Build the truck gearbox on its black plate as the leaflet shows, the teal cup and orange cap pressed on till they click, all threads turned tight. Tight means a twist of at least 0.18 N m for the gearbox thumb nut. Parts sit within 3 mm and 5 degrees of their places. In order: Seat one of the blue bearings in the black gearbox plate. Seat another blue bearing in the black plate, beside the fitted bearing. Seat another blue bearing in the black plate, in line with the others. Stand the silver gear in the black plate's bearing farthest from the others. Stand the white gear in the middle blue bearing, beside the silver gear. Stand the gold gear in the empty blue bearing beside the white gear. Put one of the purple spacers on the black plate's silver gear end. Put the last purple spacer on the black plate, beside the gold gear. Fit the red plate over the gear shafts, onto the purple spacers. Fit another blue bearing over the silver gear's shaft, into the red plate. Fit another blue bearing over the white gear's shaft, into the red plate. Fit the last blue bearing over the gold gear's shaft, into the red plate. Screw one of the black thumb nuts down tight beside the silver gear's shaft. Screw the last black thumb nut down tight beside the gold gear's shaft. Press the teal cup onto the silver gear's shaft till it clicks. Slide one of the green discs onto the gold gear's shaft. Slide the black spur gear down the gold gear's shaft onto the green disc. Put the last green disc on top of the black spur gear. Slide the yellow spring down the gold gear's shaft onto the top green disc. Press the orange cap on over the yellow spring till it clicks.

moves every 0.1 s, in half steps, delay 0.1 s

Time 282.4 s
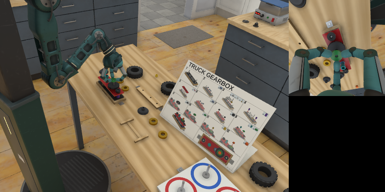C539 R471689505500600500404500527027t500477636i518511636m481511636e412662469

R500506500i498496498m503496498
Ri498496498m503496498
Ri498496498m503496498
R500500500i498496498m503496498
Ri498496498m503496498
R500502500i498496498m503495498
R500510500i498496498m503495498
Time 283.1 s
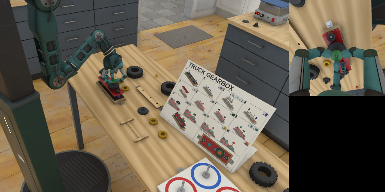C539 R471690505500600500404500527027t500477636i518511636m482511636e412662468

R500518500i498496498m503495497
R500524500i498496498m503495497
R500524500i498496498m503496497
R500520500i498496498m503496497
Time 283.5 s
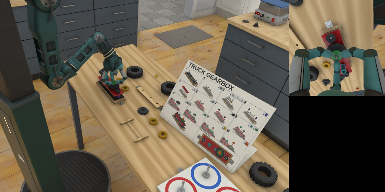C539 R471694505500600500404500527027t500477636i518511636m482511636e410661467

R500512500i498496498m503496498
Ri498496498m503496498
Rt500503498i498496498m503496498
Ri498496498m503496498
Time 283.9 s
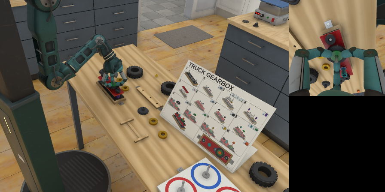C539 R471696505500600500404500527027t500477636i519511636m481511636e410661466

Ri498496498m503496497
Rt500502499i498497499m502497499
R500504500t500501500i499499500m500499500
Rt500499500i501500500m499500500
Rt500498500i501501500m499501500
R500502500t500497500i502501500m498501500
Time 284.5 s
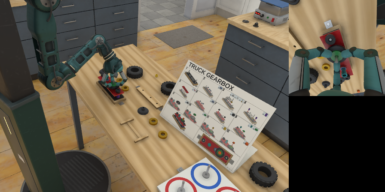C539 R471696505500600500404500527028t500477636i519511636m481511636e410661466

R500498500t500497500i503502500m497502500
R500494500t500497500i504502500m496502500
R500484500
R500470500t500499501m498501501
